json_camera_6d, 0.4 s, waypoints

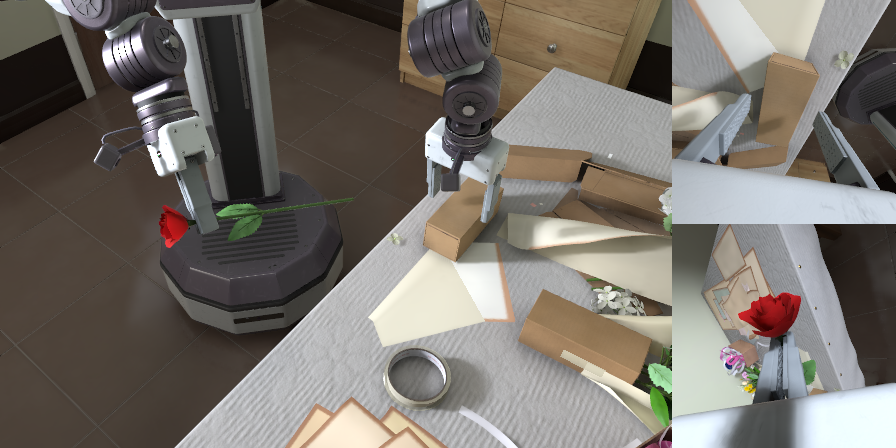R -155 15 701, 30 94 15, -48 1 88, 2. L 198 -36 905, 10 62 78, -79 -43 44, 84. Camera 704, -1 -70 -71
{"right": {"position": [-0.155, 0.015, 0.701], "rotation": [-0.825, 0.340, -0.451, -0.476, 0.009, 0.879], "gripper": 0.002}, "left": {"position": [0.198, -0.036, 0.905], "rotation": [-0.611, 0.657, -0.442, -0.785, -0.432, 0.443], "gripper": 0.084}}

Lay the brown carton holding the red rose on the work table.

{"right": {"position": [-0.155, 0.015, 0.701], "rotation": [-0.825, 0.340, -0.450, -0.476, 0.009, 0.879], "gripper": 0.000}, "left": {"position": [0.205, 0.004, 0.957], "rotation": [-0.611, 0.657, -0.441, -0.785, -0.432, 0.443], "gripper": 0.084}}
